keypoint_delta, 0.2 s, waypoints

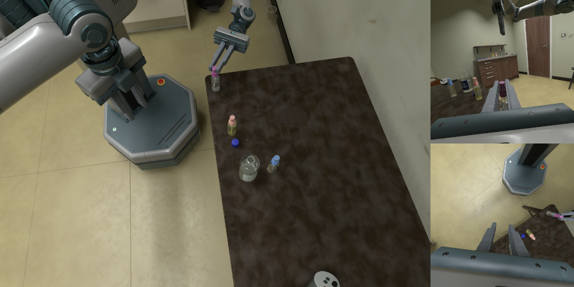R -216 557 330, 0 100 0, 61 0 79, 35. L -33 783 622, -44 1 -90, -90 0 44, 17. Camera 903, -4 92 39, 100 4 0

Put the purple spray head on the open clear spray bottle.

R500500500 L500503500504501499496501503
